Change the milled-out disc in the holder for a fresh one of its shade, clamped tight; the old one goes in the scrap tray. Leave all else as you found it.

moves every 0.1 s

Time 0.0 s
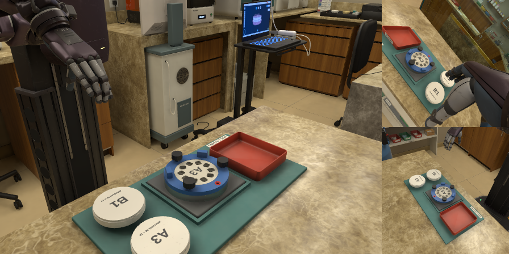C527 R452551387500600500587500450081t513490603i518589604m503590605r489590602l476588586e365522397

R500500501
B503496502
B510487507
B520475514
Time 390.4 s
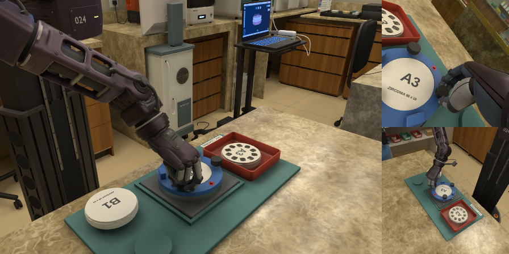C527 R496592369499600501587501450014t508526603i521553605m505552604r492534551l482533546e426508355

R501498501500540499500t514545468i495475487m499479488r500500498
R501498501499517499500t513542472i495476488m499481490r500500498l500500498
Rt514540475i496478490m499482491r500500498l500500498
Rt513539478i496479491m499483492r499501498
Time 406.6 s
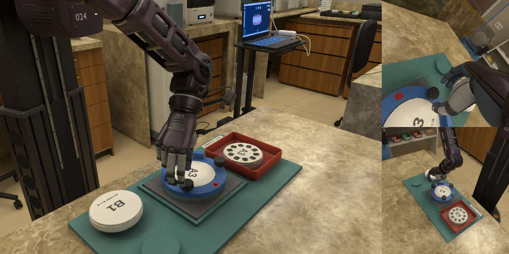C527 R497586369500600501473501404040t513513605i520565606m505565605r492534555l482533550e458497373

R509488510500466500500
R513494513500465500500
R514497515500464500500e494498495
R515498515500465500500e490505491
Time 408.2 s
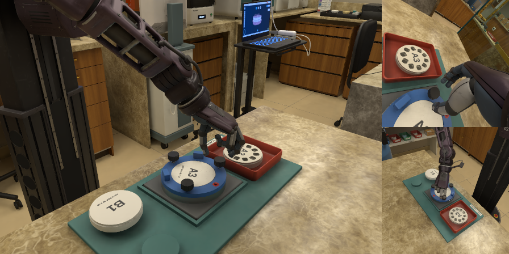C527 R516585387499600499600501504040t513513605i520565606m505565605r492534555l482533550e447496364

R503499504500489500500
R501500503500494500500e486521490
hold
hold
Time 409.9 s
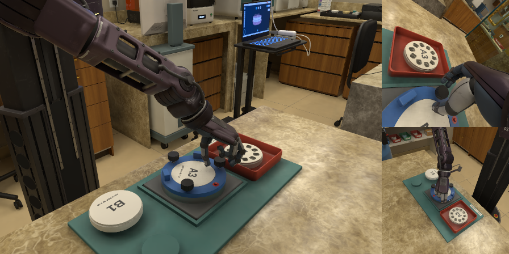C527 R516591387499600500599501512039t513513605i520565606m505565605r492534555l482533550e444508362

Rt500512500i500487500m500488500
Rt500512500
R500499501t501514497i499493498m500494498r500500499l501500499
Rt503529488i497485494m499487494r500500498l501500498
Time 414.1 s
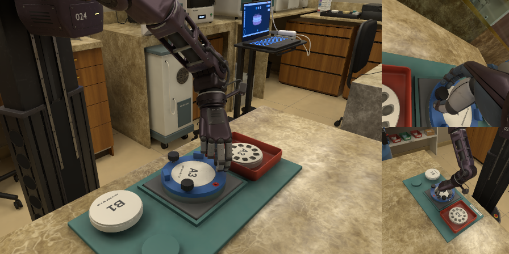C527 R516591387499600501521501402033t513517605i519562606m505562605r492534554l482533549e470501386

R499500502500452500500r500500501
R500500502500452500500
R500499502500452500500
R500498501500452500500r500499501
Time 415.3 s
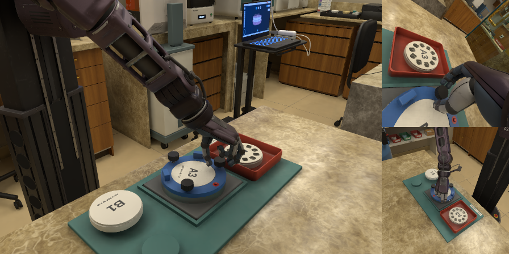C527 R516591387499600500599501513033t513517605i519562606m505562605r492533556l482533550e451499366

hold
hold
hold
R500499502t500505500i500494500m501495501
R501500503499504500500m501491501e497505497
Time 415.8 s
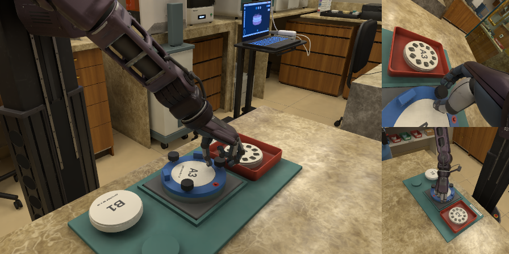C527 R516591387499600500599501512031t513518605i519561606m505561605r492533556l482533550e451499366

R501500503500522500500t500505500i500494500m500495500
R499500501500543500500t500500499i500495500m500495500e487531493
R499499500500554500500t501513496i500493498m499495497r500500499
R500499501499556500500t504532487i498484494m499486493r500500498l500500498
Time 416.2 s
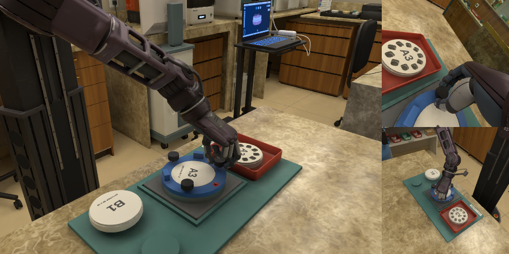C527 R516591387499600501593502462020t512522604i520554606m505554605r492533555l482533550e448509365

R500499502499556500500t507545473i497476488m499479487r500500497e527513522
R500499502499555500500t509546469i496475487m499479488e532503527
R501499501499555500500t510545470i497473486m500479488r500500498l501500498e538492534
R501499501499556500500t510542474i497475488m500481490r500500498e540486540
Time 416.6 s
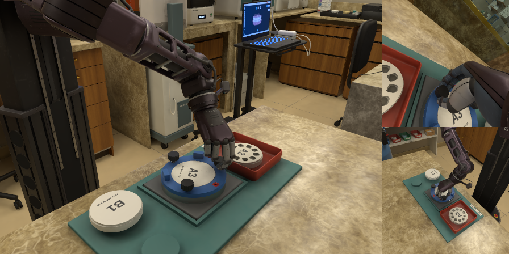C527 R516592387499600502537502407015t509525603i520553605m505552604r492533553l482533547e460511376

R501499501499556500500t510538479i497479491m499483492r500500498l501500498e537485543
R500499500499556500500t509532485i497483493m500487494r500500498l500500498e533492544
R500499500499555500500t509524490i494487495m500490496r500500498e528496545
R502499499499552500500t510515495i492492497m499495498r500500498l500500498
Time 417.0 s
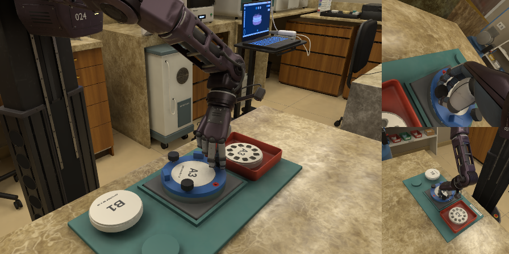C527 R516592388499600501458501409013t508526603i523553605m505551604r492533550l482533545e474507394

R502498499500534500500t510509498i495493498m500498500r500500498l500501498
R502498499500514499500t508507498i497494498m501500500r500501498
Rt505509498i498492498m501499500
Rt504515496i498488497m501497499l500501500
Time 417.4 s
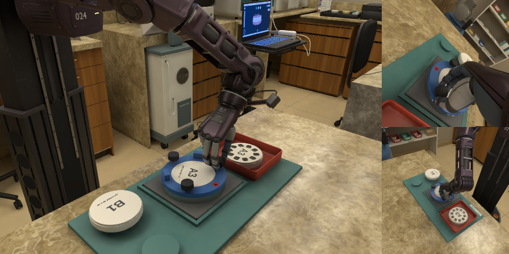C527 R516592388500600502433501426018t514523604i520555605m505552604r492534548l482534543e477509401

Rt504523492i498485495m500493497r499501500
Rt502514496i499492497m500496498r500501500
Rt500501500i500499500m500499500r500499500l500499500
Rt500497500i500502500m500502500r500499500
Rt501495500i499504500m500505500
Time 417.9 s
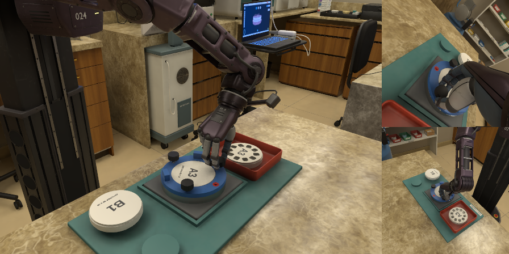C527 R516592388500600501433501426019t513522604i520556606m505552605r492534548l482534543e477509401

Rt501494500i499507500m500509500r500500501l500500501
Rt500494500m500509500r500500503l501500503
Rt499498500i500503499r500499503
Rm501502500r500501504l500499504
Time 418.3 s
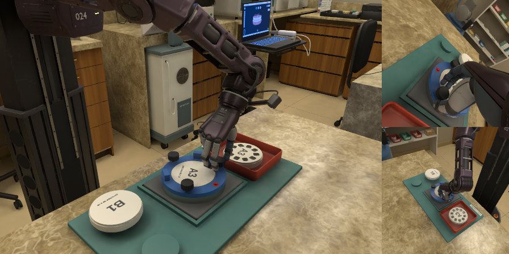C527 R516592387500600501433501426033t513516604i519562606m505562605r492533550l482533546e477509401

R499499501499490500500i501500500m501500501r500500504
R499500500500469500500l500500503e496484486
R499500501500452500500e487484470
R500498501500445499500r500500501e483488464
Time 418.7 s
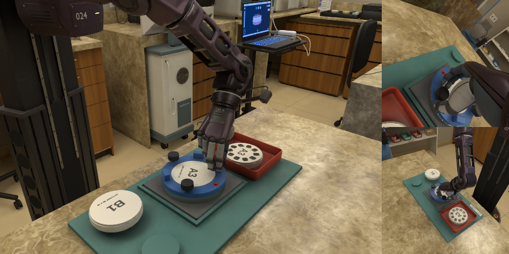C527 R516592387499600501466500406033t513517604i520562606m506562606r492533554l482533549e475504395

R501498501500444499500l500500501e479489464
R500499502501444500500
R500500503501444500500
R500500502500445500500r500500501
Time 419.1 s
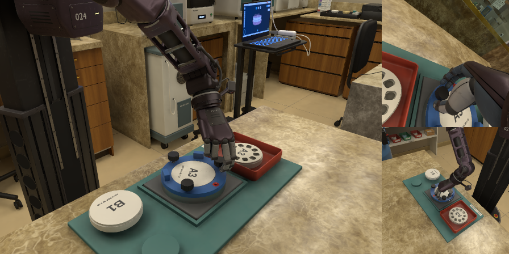C527 R516592387499600501545502411033t513517604i520562606m506562606r492533555l482533550e467499382

R499499502500445499500
R499499500500445499500
R499499500500445500500
R499501500500444501500e465517470
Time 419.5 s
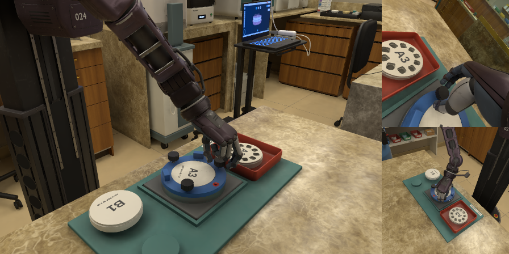C527 R516591388498600500596502471033t513517604i520562606m506562606r492533556l482533550e457496372

R500500500500455500500
R501498498500475498500
R502498500500492498500
hold
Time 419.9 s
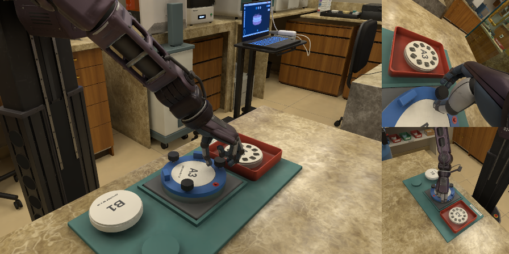C527 R516591388499600499599501513033t513517604i520562606m506562606r492533556l482533550e451499366

hold
hold
hold
hold
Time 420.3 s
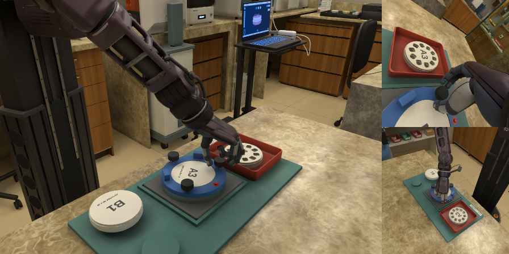C527 R517591387500600500599500512033t513517604i520562606m506562606r492533556l482533550e451499366

R499499501t500504501i500494500m500495500
Rm500494500
R499499500t500505500i500494500m500494500
Rt500506500i500495500m500494500
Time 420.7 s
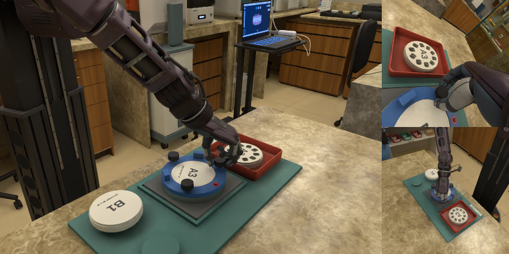C527 R516591387499600500599501512022t513521605i520556606m506556606r492533556l482533550e450499366

Rt500507498i499496499m500497499
Rt502524491i498488496m499490495r500501498l500500498
R500500501500502500500t504537481i497481492m499483491r500500497l501500498
R500500502500520500500
R500499502500541500500t505537480i497480492m499484492r500500498l501500498e487533493
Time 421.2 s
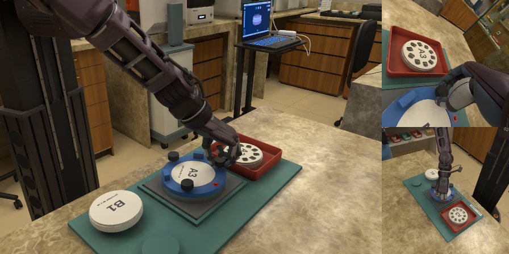C527 R516592387499600500600501501016t512525604i521554605m507553604r492533553l482533548e449501365

R500499501500553500500t506535482i496482493r500500498
R500499500500556500500t507530486i496486495m497487494r500500498l500500498e512523511
R501499501500556500500t507524490i496489496m498489495r500500498l500500498e525513520
R500499500500556500500t506518494i498491497m499493497r500500498e532505526
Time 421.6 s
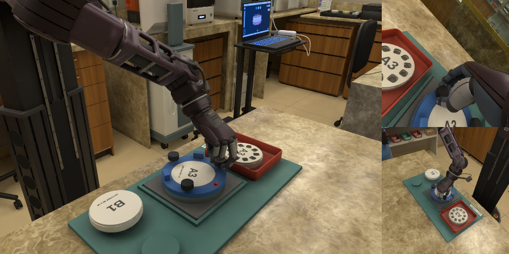C527 R516592388499600501572501431017t511524604i520554605m505553604r492533551l482533546e452512369

R500499500499556500500t505515495i499493498m500495498r500500498l500500498e539494534
R500499500499557501500t504513496i499494498r500500498e541487540
R500499500499557501500t503514496m499496499l500501498e538488543
R500499500499556500500t504520493i498491497m500494497r499501499l500501499e532491543
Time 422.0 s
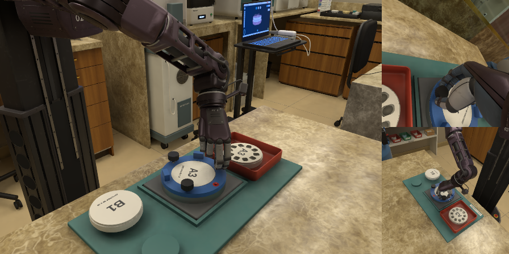C527 R516592387499600501499501400018t512523604i520554605m505553604r492533549l482533544e468509384

R500499500499555500500t505528489i498487496m500490496e529494546
R499499499499553500500t506534484i497484494m500487494l500501499e525500546
R501498500500536499500t506535482i497483493m499487494r500501499e516502533
R501498500500516499500t505534484i497485494m499489495
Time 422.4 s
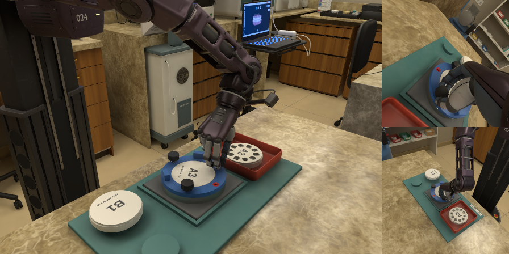C527 R516592388500600501435500424016t512524604i520553605m505552604r491534548l482535543e477508400

Rt505531486i498485494r500501499
Rt505528488i498486495m500490496r500501499
Rt504526490i499488496m500492497
Rt502516495i499493498m500495498
Rt500503500i500499500m500499500
Rt500498500i499502500m500501500r500499500
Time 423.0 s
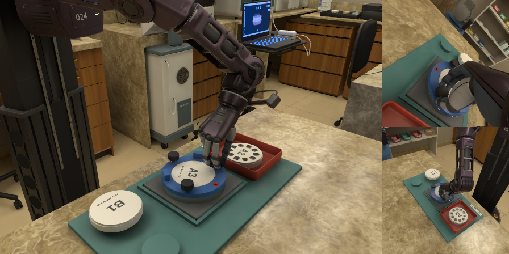C527 R516592388500600501433500426018t512523604i520554605m505553605r492535547l482535542e478508401

Rt500497500i499504500m500504500
Rt501494500i500508500m500508500r500500501l500500501
Rt501494500i500506500m500509500r500500503l500499503
Rt501496500m500505500r500501505l500498505
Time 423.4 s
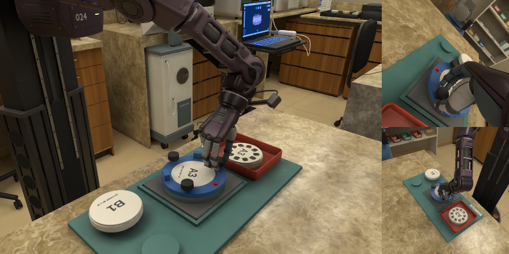C527 R516591387500600501433501426031t513517605i520561605m505560605r492535548l482534544e478508401

Rt500499500r500499505l500499503
R499499501500491500500t500501500
R499500500500471500500r500500502l500500501e494486484
R499499501500453500500r500500502e487485470
